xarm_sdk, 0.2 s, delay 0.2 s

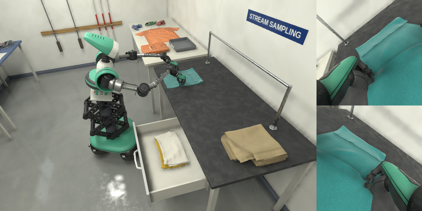R 742 -101 817, 2 11 -99, 100 -1 2, 1, tips 16 36 125, 21 51 126, 7 53 125, -13 47 122, -27 49 110. L 754 120 817, 2 -10 -99, -100 7 -3, 0, tips 16 -36 124, 22 -50 126, 4 -48 124, -13 -47 121, -28 -49 109. Base. Camera 210 -1626 1830, 15 77 -62, 97 -24 -7
right.set_servo_cartesian([742.4, -100.8, 817.2, 178.6, -6.3, 89.4])
right.set_gripper_position(7)
right.move_thumb(15.7, 36.0, 124.5)
right.move_index(21.0, 51.2, 125.9)
right.move_middle(7.3, 52.5, 124.9)
right.move_ring(-12.9, 47.0, 122.1)
right.move_little(-27.2, 48.8, 109.6)
left.set_servo_cartesian([754.4, 119.7, 817.1, -178.2, -5.7, -94.4])
left.set_gripper_position(0)
left.move_thumb(15.9, -35.6, 124.4)
left.move_index(21.8, -50.4, 125.7)
left.move_middle(3.6, -48.3, 124.4)
left.move_ring(-12.8, -47.1, 121.5)
left.move_little(-28.0, -49.1, 109.4)
base.move(0.0, 0.0, 0.0)

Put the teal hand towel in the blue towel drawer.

right.set_servo_cartesian([742.4, -101.8, 823.9, 179.0, -6.3, 89.3])
right.set_gripper_position(0)
right.move_thumb(21.2, 77.1, 101.1)
right.move_index(18.2, 27.3, 114.0)
right.move_middle(5.2, 40.9, 119.2)
right.move_ring(-12.8, 46.6, 122.0)
right.move_little(-27.1, 48.8, 109.6)
left.set_servo_cartesian([753.7, 121.0, 824.5, -178.5, -5.6, -94.4])
left.move_thumb(21.3, -77.1, 101.4)
left.move_index(17.8, -25.5, 112.7)
left.move_middle(5.1, -38.2, 118.9)
left.move_little(-27.9, -49.0, 109.4)
